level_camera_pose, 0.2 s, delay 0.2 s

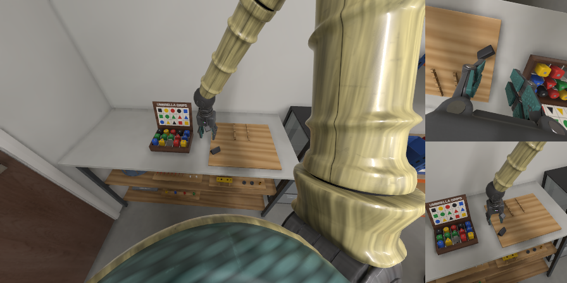R -25 508 553, 3 99 17, -98 0 20, 54. Base. Head -24 46. Camera 661, 0 72 70, 100 0 0
R494627388503599517402500520054 B500500500 E500500

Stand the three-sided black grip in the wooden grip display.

R496628388498598520401500489054
